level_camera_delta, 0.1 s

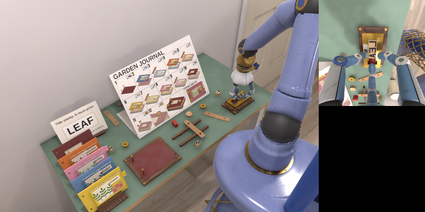R 293 849 858, 0 100 1, 15 1 -99, 28, tips 0 -24 146, 21 12 146, -15 9 144. Base. Camera 908, -6 72 69, 100 8 0

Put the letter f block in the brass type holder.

R491481518501514503506t500499500i502501500m494503502 B500500500
